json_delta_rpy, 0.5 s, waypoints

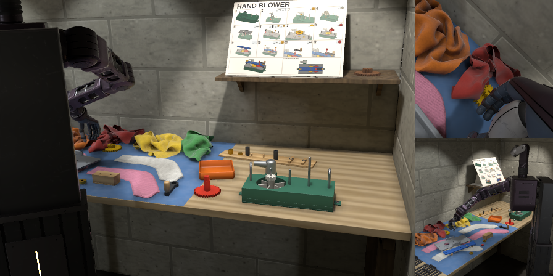R 572 -156 87, 0 1 -100, 79 -61 -1, 24, tips 13 21 104, 17 58 105, 4 58 105, -11 58 103, -24 60 92. Base. Camera -1164 -153 579, 92 -27 -29, -29 -96 -4

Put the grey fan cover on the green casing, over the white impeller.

{"arm": {"position": {"x": 17.1, "y": 53.6, "z": -21.3}, "rotation": {"roll": -0.3, "pitch": -0.4, "yaw": -11.9}, "thumb": {"thumb_x": 0.1, "thumb_y": -0.1, "thumb_z": 0.0}, "ring": {"ring_x": 0.0, "ring_y": -0.1, "ring_z": 0.0}, "little": {"little_x": 0.1, "little_y": -0.1, "little_z": 0.0}}, "base": {"forward": -0.1, "left": 0.0, "turn_left": 0.0}}
